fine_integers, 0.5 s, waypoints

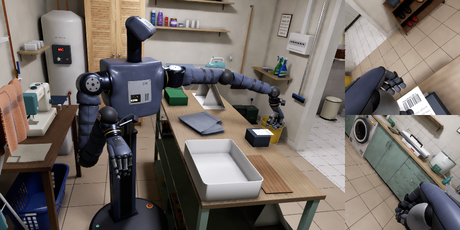R 469 -220 204, 17 0 -99, 99 0 17, 0, tips 15 41 124, 21 51 126, 4 49 125, -12 51 122, -28 90 109. L 331 824 124, -13 -30 -94, -37 -87 33, 45, tips 15 -17 125, 21 -77 126, 4 -76 126, -13 -77 122, -28 -80 109. Base. Camera 1178 -512 769, -76 51 -40, 53 84 7
46926,-21984,20422,21347,21318,1891,0,1482,4113,12396,2137,5117,12558,366,4917,12479,-1211,5126,12159,-2791,9018,10891,33114,82358,12443,27514,-5608,-1021,4522,1479,-1662,12451,2089,-7717,12587,366,-7649,12567,-1270,-7715,12157,-2780,-7950,10930,0,0,0

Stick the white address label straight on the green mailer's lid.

46919,-21990,20413,21325,21433,1759,0,1480,4419,12302,2081,4765,12445,376,4903,12405,-1217,5201,12159,-2765,9032,10898,33093,82730,9544,27385,-5721,-1015,3546,1486,-2045,12431,2088,-7430,12559,367,-7512,12537,-1270,-7315,12157,-2780,-7450,10930,26,0,-3
